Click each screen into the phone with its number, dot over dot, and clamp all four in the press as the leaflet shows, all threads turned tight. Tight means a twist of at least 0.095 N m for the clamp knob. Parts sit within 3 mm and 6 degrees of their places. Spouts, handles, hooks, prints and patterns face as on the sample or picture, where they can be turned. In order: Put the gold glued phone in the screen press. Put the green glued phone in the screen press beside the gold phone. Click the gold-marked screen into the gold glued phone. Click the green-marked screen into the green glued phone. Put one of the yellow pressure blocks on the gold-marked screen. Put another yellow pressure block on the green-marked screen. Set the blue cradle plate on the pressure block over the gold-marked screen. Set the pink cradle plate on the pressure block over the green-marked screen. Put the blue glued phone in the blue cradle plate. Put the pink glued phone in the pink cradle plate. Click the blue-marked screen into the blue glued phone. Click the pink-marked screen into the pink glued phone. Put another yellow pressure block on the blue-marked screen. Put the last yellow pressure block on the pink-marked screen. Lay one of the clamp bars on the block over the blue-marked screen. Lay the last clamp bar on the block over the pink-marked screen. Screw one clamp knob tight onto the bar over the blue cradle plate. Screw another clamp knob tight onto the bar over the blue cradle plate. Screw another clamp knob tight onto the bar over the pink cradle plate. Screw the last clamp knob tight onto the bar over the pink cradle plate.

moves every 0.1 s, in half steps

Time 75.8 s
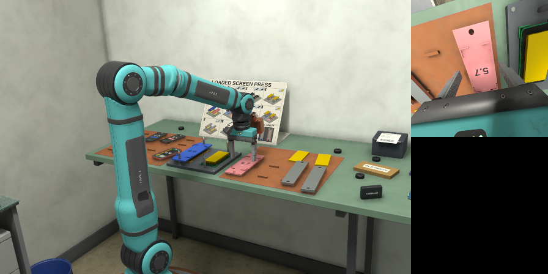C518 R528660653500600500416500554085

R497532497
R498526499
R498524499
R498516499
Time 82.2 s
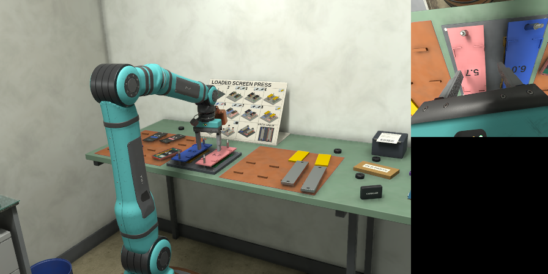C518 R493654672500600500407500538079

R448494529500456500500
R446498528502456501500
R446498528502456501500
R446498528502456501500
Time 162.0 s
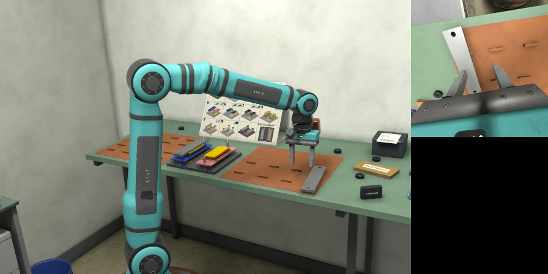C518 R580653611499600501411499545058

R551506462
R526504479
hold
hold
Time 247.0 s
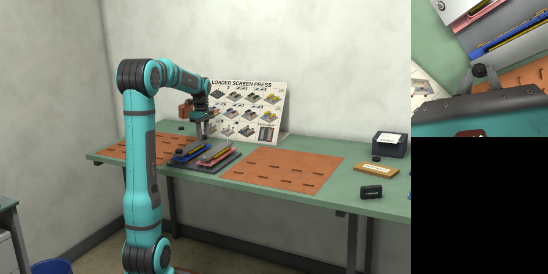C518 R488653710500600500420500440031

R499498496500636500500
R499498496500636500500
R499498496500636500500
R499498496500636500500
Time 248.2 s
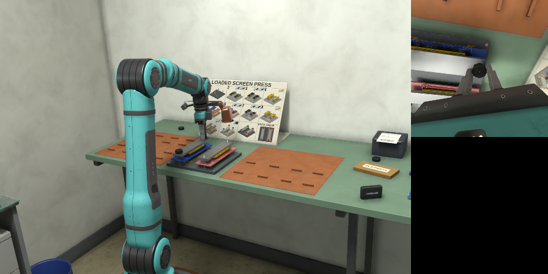C518 R488653710500600500529500596031

R497498497500636500500
R499498497500636500500
R498498499500636500500
R498498499500636500500
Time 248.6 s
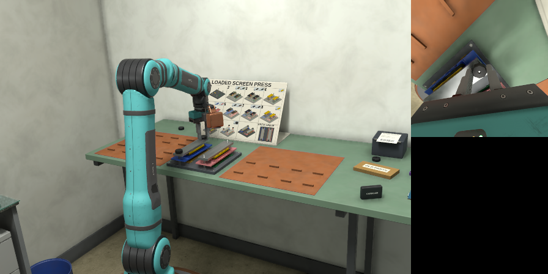C518 R488653710500600500590500543031

R498498499500630500500
R498498499500604500500
R498496499500572500500
R498496499500538500500
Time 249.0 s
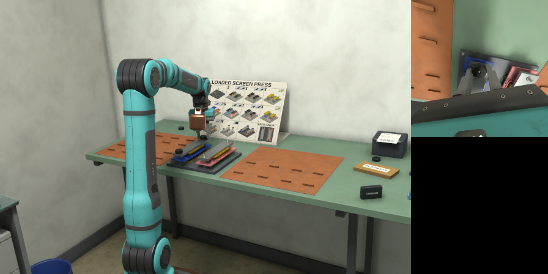C518 R488653710500600500599500485031

hold
hold
hold
R498496499500492500510
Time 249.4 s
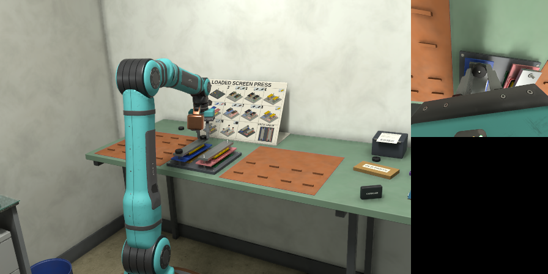C518 R488653710500600500598500481031

R498496499500480500509
R498498499500440500500
R501498498500402500500
R501498498500374500500
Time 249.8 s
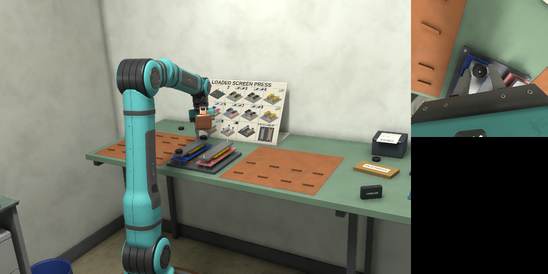C518 R488653710500600500598500520040

R499498497500366500500
R499498497500364500500
R499498497500362500500
R499496497500362500500
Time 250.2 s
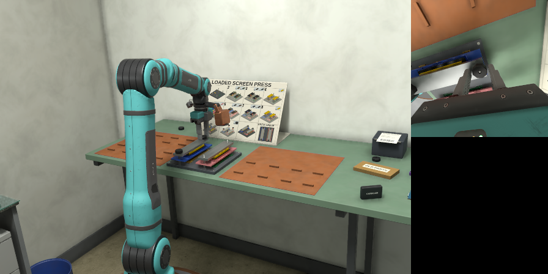C518 R488653710500600500551500586040

R498498499502370501500
R498498499502410501500
hold
R501496498501488498500
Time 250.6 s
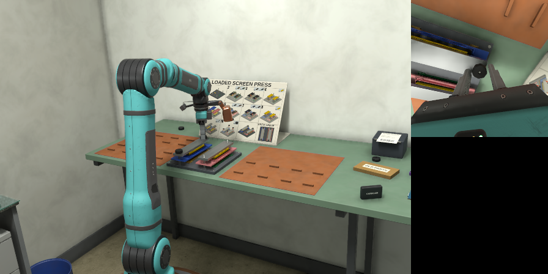C518 R488653710500600500503500600040

R501496498501498498486
hold
hold
R499498497
R499498497500506500500
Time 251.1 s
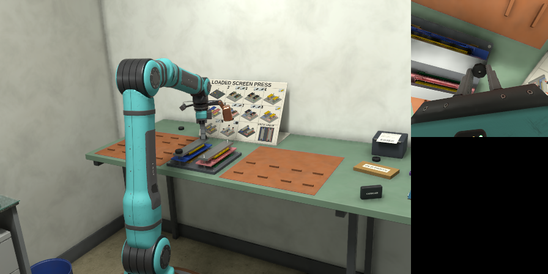C518 R488653710500600500503500600029

R499498497500536500495
R499498497500570500500
R499498497500594500500
R499498497500602500500
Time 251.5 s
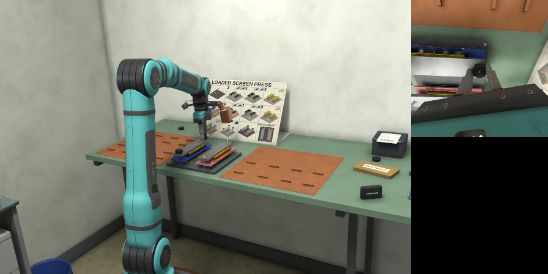C518 R488653710500600500535500594029

R499498497500604500500
R499498497500600500500
R499498497500582500500
R499498497500560500500
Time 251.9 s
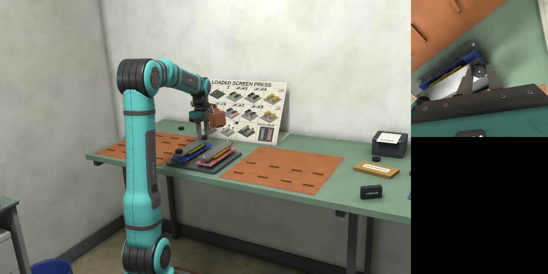C518 R488653710500600500582500558029

R499498497500534500500
R499498497500516500500
hold
hold
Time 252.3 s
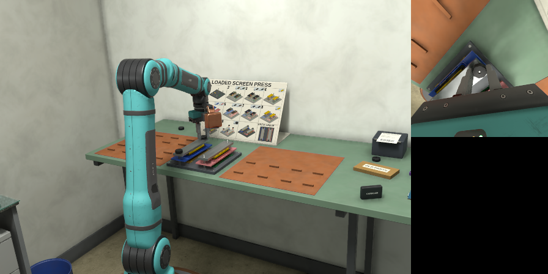C518 R488653710500600500589500546030

hold
R499498497500504500513
hold
hold
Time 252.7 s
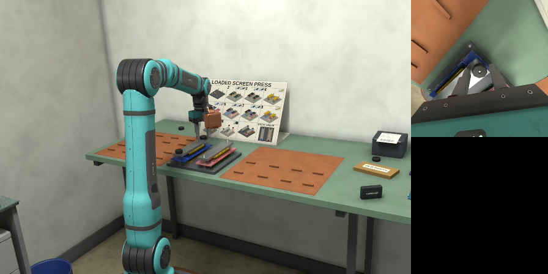C518 R488653710500600500590500545043

hold
R501488498
R501472498
R511448493500502500500
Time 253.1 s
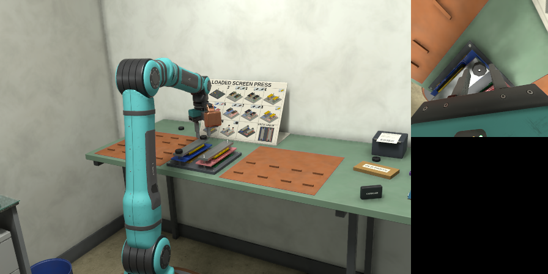C518 R488651710500600500590500544043

R529424489500506500500
R560422478500512500500
R591440470500520500500
R613468460500526500500
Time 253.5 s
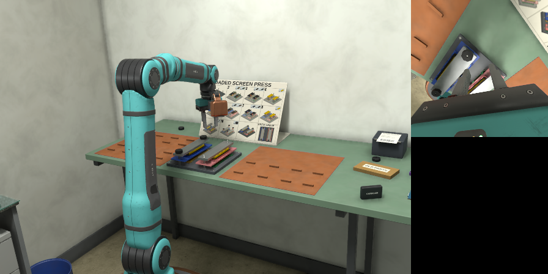C518 R500639706500600500593500536043

R622488457500528500500
R623496456501528498500
R625498456501528498500
R625498456501528498500
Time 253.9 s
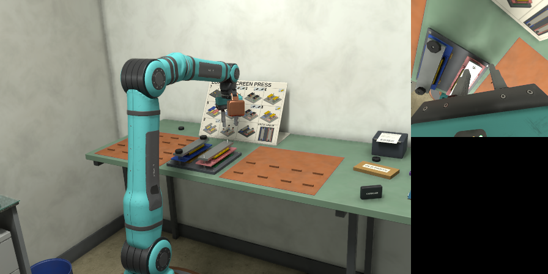C518 R521638699500600500598500520043

R625500456500528500500
R625500456498528499500
R625500456499528497500
R625500456499528497500
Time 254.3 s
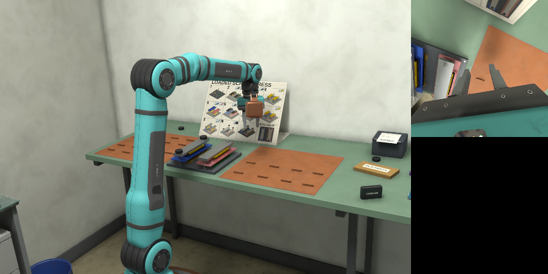C518 R544639691499600500600501503043

R624498458501528498500
R622498457500528500500
R622498457500526500500
R623500456499526497500
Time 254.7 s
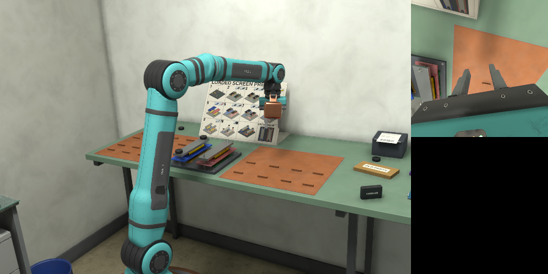C518 R566639684499600500599501486043

R623500456499528497500
R623498456499528497500
R624498458501528498500
R624498458501528498500
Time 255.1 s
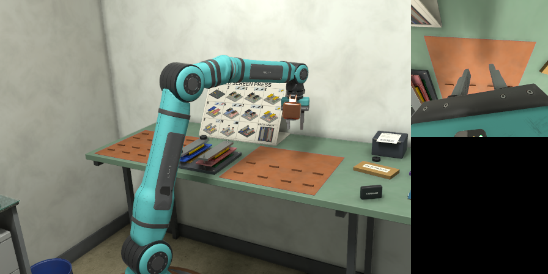C518 R588639677500600500595500470043

R624498458500528500500
R623498456500528500500
R623498456500528500500
R623498456499528497500
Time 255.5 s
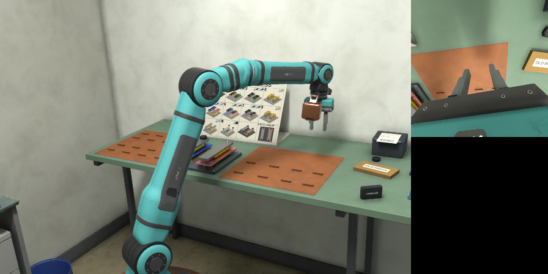C518 R610639669499600500589501454043

R622498457499528497500
R622498457499528497500
R622498457501528498500
R623498456501528498500
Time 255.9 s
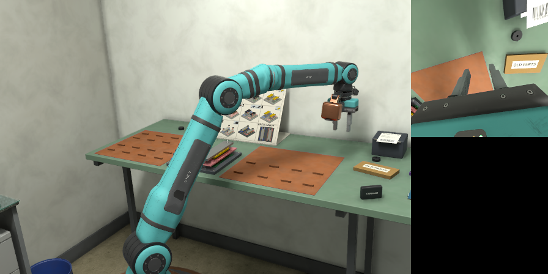C518 R632639662500600500579500439043

R625498456500528500500
R622506457500526500500
R620516459500526500500
R603538464501524498500
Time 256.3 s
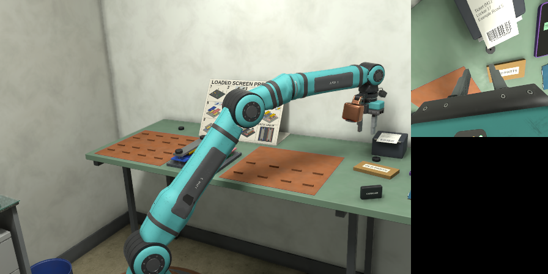C518 R654641655499600500568501427043

R580564470501518498500
R548576483501512498500
R522568491
R506544496
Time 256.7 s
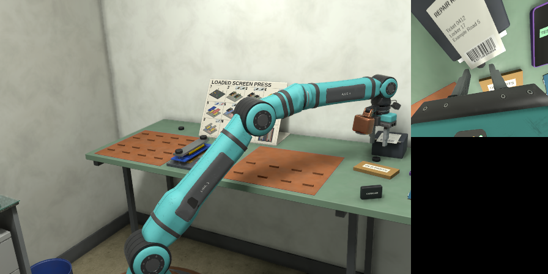C518 R663654652500600500563501422043

hold
hold
R498498499
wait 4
R496496501
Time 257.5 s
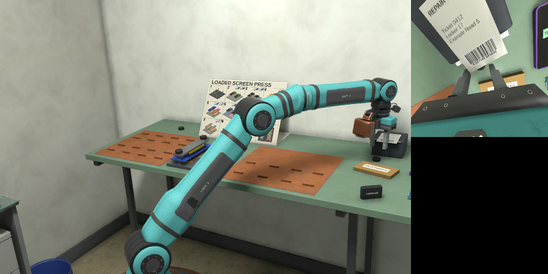C518 R663656652500600500563500422043

hold
hold
hold
hold
R493510496
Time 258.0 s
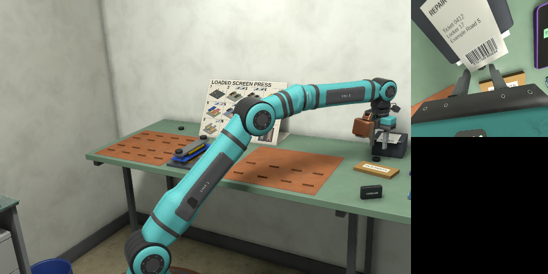C518 R663656652500600500563500422043

R490524492
R489534490
R490534492
R493532496
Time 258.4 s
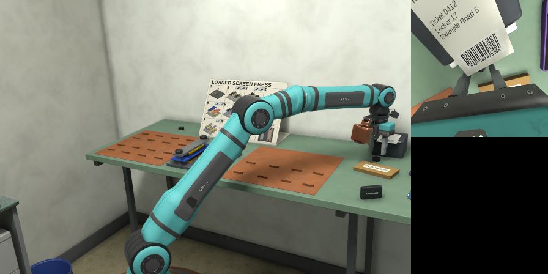C518 R662662651500600500563500422043

R494530498
R496528499
R497526497
R499516497
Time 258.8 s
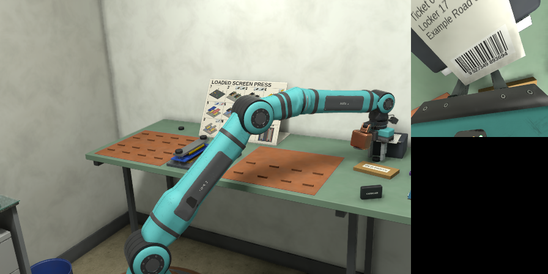C518 R661668651500600500563500422043

hold
R498498499
hold
hold
R498496499500500500483
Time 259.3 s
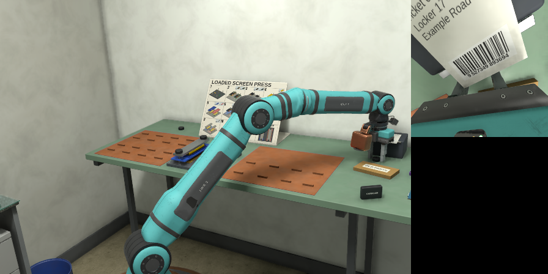C518 R661668651500600500563500422041

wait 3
R498496499500500500494
hold
hold
R492490493
R485482488
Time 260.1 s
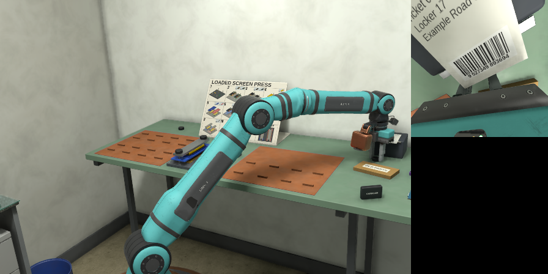C518 R661668651500600500563500422030

R485466488
R489450494
R488426498500496500500
R479404499500492500500
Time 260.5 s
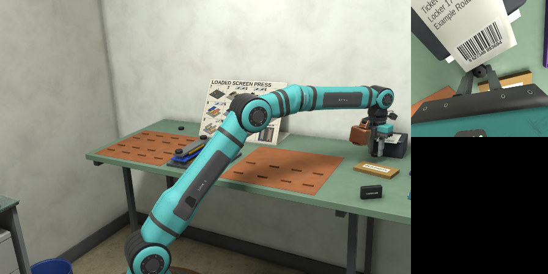C518 R659661649500600500563500423030

R456390500500484500500
R435392499500474500500
R413410500500466500500
R401432500500460500500
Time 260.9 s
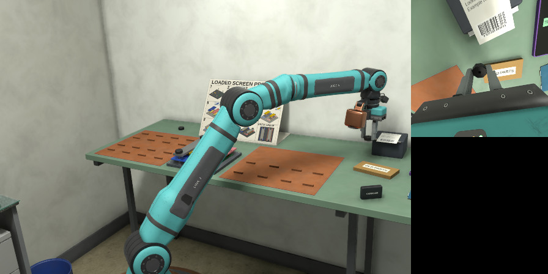C518 R650643650500600500573500432030

R394454502500458500500
R391470503500456500500
R389484502500456500500
R390492500500456500500
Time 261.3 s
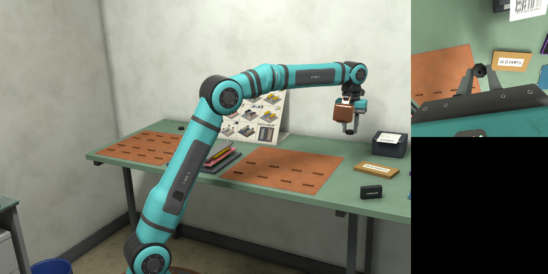C518 R631637650500600500589500454030

R388496500500456500500
R390496500500456500500
R387496502500454500500
R390496500500456500500
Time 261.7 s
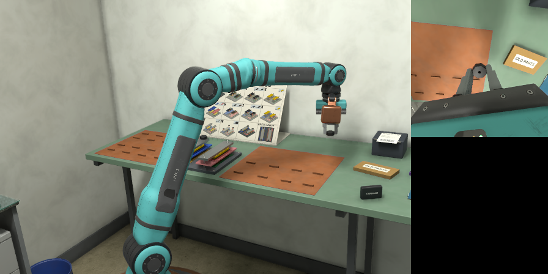C518 R612637650500600500598500479030

R389498502500456500500
R390498500500456500500
R390498500500456500500
R390496500499456502500
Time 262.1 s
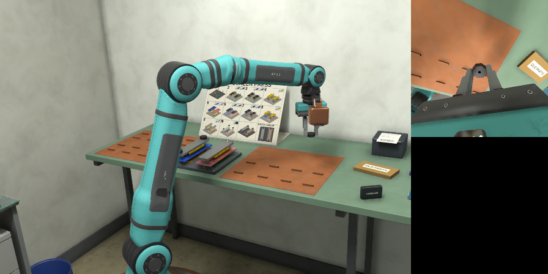C518 R593638651500600500600500507030

R390496500500456500500
R389498502500456500500
R389498502500456500500
R390498500499456502500
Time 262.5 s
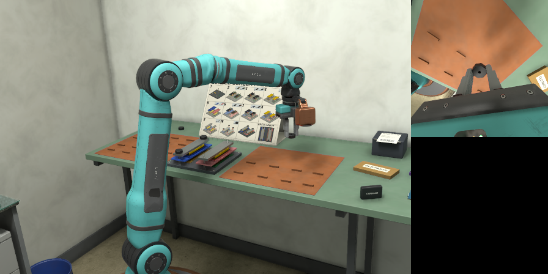C518 R574638651501600500594499533030

R390498500499456502500
R390496500502456501500
R389496502502456501500
R389496502502456501500
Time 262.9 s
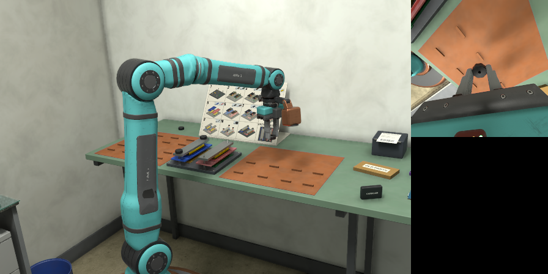C518 R555638652500600500582500557030

R390498500500454500500
R390498500500454500500
R390498500500456500500
R390498500499456502500
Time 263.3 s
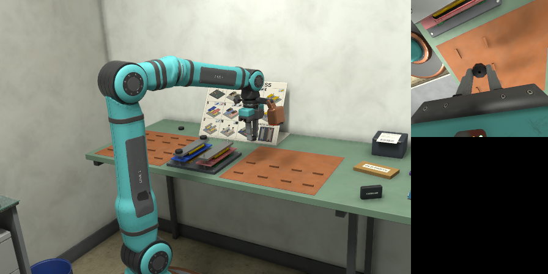C518 R536638652501600500563500578030

R390498500499456502500
R390500500499456502500
R389502502502456501500
R389504502502456501500
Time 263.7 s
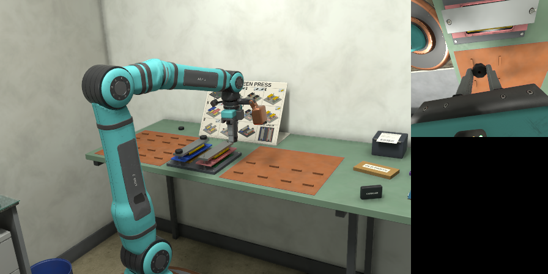C518 R517638652500600499540500592030

R391506503502456501500
R392512501500456500500
R396524500500458500500
R405536499499462502500
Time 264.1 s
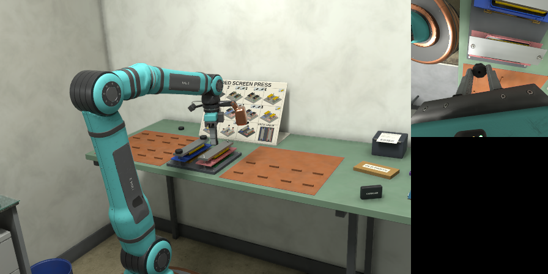C518 R498641653501600500514500599030

R432542500501474503500
R462542500501478503500
R485528499502450501500
R494514498500410500500
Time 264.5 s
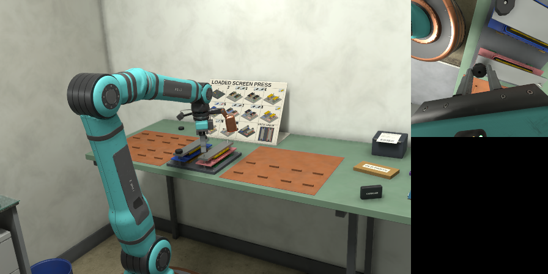C518 R489648653500600500494500600030

R498500499500380500500
R500496500500372500500
R501496498502370501500
R501498498502370501500
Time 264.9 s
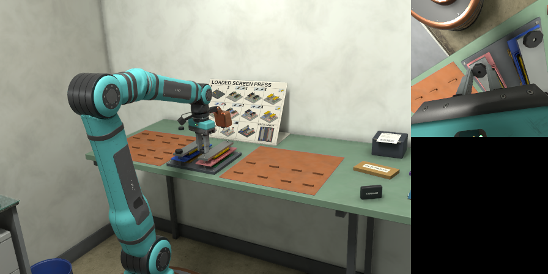C518 R489648653500600500428500569030

R499498497500368500500
R499498497500368500500
R499498497500368500500
R501498498499368502500
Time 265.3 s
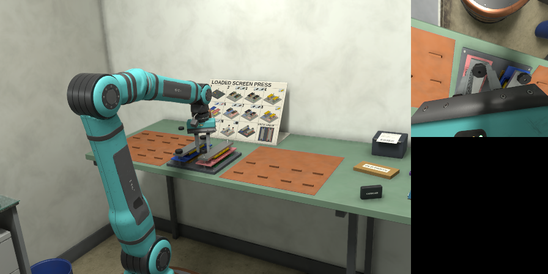C518 R488648653500600500400500495030

R500498500499368502500
R500498500499368502500
R499498497500370500500
R499498497500370500500
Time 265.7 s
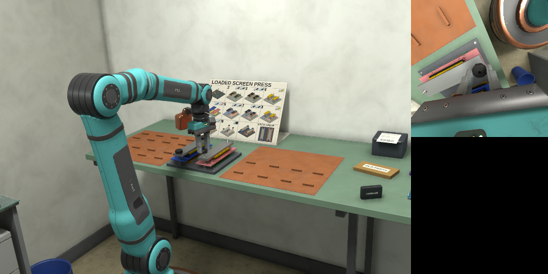C518 R489648653500600500434500425030

R499498497500368500500
R500498500500368500500
R501498498500368500500
R501498498500370500500
